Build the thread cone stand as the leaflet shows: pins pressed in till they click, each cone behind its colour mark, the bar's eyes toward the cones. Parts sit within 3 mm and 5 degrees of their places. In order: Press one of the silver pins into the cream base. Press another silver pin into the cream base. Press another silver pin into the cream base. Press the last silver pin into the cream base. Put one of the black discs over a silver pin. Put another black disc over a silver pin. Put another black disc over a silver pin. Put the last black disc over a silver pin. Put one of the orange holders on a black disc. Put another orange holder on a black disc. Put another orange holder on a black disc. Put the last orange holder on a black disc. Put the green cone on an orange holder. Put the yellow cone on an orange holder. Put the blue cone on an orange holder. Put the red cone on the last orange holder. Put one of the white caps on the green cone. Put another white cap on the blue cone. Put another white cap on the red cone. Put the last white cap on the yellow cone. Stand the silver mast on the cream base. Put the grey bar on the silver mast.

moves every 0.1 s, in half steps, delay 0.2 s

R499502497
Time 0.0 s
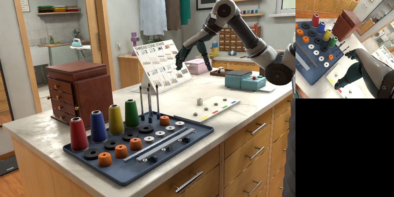C517 R535550490500600500410500545096t515488623i521606624m504606625r487607622l472604602e614557486

hold
Ri501500500r500489501l500498501
Ri502500500m501500500r500458494l502476507
Rm502500500r502436467l506446496
Rm502500500r503448447l507438468
Ri501500500r502476456l504462454
Rl502488462
Rl500500484
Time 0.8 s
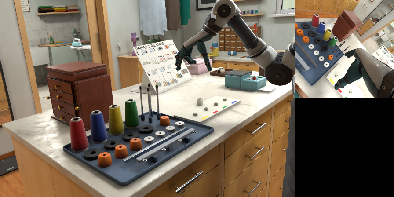C517 R535550490500600500410500545096t515488623i523605624m505606625r488551604l476564606e614557486

Rt500501500i500499500m500499500r500501495l501500494
R499498497t500512501i500485501m500488500
R499492497i500485501
R499492497t500514501i500487500m500488500
Rt500512500i500489500m500488500
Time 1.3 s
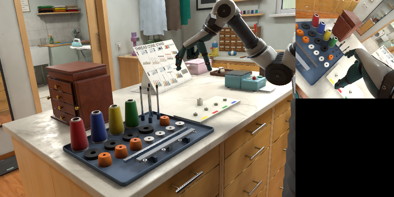C517 R535550490500600500410500545096t515491624i524601625m506603625r490540567l479539560e614557486

Rt500513500i500488500m500488500
Rt500513500i500488500m500488500
Rt500512500i500488500m500488500
Rt500510500i500488500m500488500
Rt500509500i500495500m500488500
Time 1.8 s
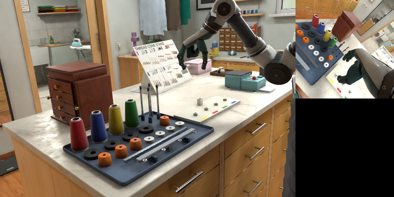C517 R535549490500600500410500545058t515510624i524581625m506585625r490540566l479539559e613557487

Rt500508500i500495500m500495500
R500504496t500503500m500495500
Rt500503500
Rt500506498i500496499m500495498r500500499
R499500497t500501500i500499500m500499500r500500499
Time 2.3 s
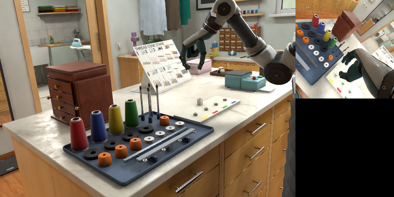C517 R535549490500600500410500545029t515525625i524568626m506569626r490540566l479539559e613557487

Rt500501500r500499500
Rt500498501i500502500r500500501
R498502496i500501500
R496500495498500503500
R491498492494502506500
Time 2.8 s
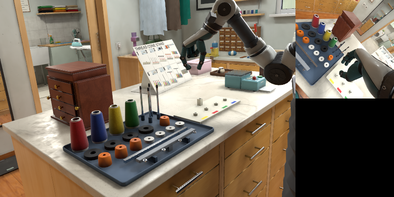C517 R535549490500600500410500545025t515527624i524566625m506567625r490540566l479539559e613557486

R487498490491502507500r500500499
R480496486488504509500
R477494484484504511500
R474490480480504514500
R469486477476506516500
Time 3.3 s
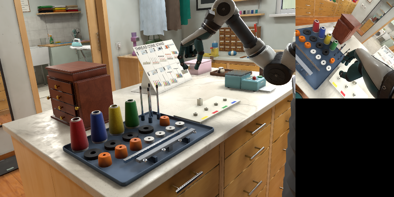C517 R531548488494600493411498546026t515526625i524567625m506567625r490540566l479539559e612557486

R467484474471506518500
R463480472468508518500
R463474472465508521500
R460468470459510522500
R460464470452510523500
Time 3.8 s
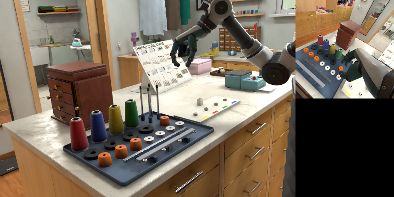C517 R524544482480594473414497551026t515526625i524567625m506567625r490540566l479539559e610557485

R457456470447510522500
R458448473441512521500
R459440476436514523500
R461434479430514521500
R463428488425512521500
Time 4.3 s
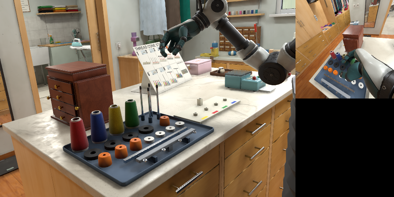C517 R511531473458565436420507559026t515526625i524567625m506567625r490540566l479539559e607556484

R465422496419512520500
R468414507411512517500
R472410520405510516500
R476406537399508517500
R480404553390506517500
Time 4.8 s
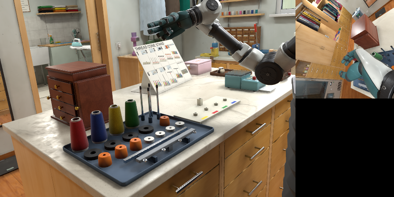C517 R501508472444501417423536553026t515526625i524567625m506567625r490540566l479539559e603555483

R486406571385502518500
R493414587384500520500
R501428598387498522500
R510440606393496525500
R515456604400496527500
